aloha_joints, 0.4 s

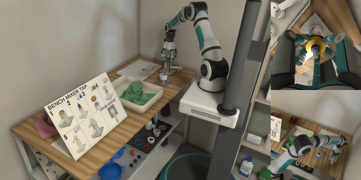R joints 45 41 83 0 56 146, 494 -442 121, 0 0 -100, -98 20 0, 48, tips 0 -34 145, 32 -3 145, 19 25 146, -15 27 145, -31 -8 146. Torso joints 680. Base. Camera -122 1144 871, 43 -73 -53, -87 -50 -1
[0.793, 0.713, 1.453, -0.005, 0.973, 2.551, 0.31, 0.000, -0.034, 0.145, 0.032, -0.003, 0.145, 0.019, 0.025, 0.146, -0.015, 0.027, 0.145, -0.031, -0.008, 0.146, 0.680, 0.000, 0.000, 0.000]

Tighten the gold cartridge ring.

[0.793, 0.708, 1.453, -0.003, 0.979, 2.548, 0.35, 0.000, -0.039, 0.145, 0.038, -0.011, 0.145, 0.024, 0.030, 0.145, -0.020, 0.033, 0.145, -0.037, -0.010, 0.145, 0.680, 0.000, 0.000, 0.000]
